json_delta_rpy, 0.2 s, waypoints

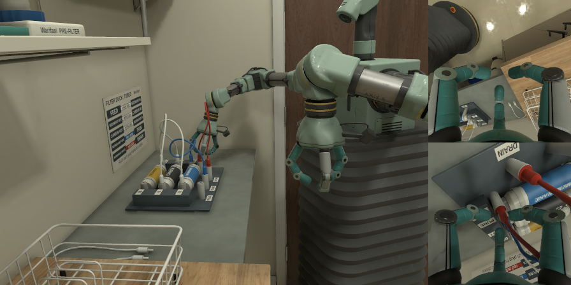R 480 -417 100, 33 7 -94, 91 25 33, 33, tips 0 -25 133, 21 12 132, -21 12 133. L 404 384 253, -1 -1 -100, 31 95 -1, 32, tips 0 24 133, 21 -13 132, -21 -13 133. Base. Camera 776 1004 552, -23 -93 -27, -96 26 -6

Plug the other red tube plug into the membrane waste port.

{"right": {"position": {"x": -24.5, "y": -6.4, "z": 16.4}, "rotation": {"roll": 2.2, "pitch": -8.2, "yaw": -0.2}, "grip": 0.24, "thumb": {"thumb_x": 0.0, "thumb_y": -0.1, "thumb_z": 0.1}, "index": {"index_x": -0.1, "index_y": -0.2, "index_z": -0.2}, "middle": {"middle_x": -0.7, "middle_y": 0.2, "middle_z": 0.0}}, "left": {"position": {"x": 0.1, "y": -0.4, "z": -0.4}, "rotation": {"roll": 0.0, "pitch": 0.1, "yaw": 0.0}, "thumb": {"thumb_x": 0.0, "thumb_y": 0.1, "thumb_z": 0.0}, "index": {"index_x": 0.0, "index_y": 0.1, "index_z": -0.1}, "middle": {"middle_x": 0.1, "middle_y": 0.3, "middle_z": -0.1}}, "base": {"forward": 0.2, "left": 0.0, "turn_left": 0.0}}
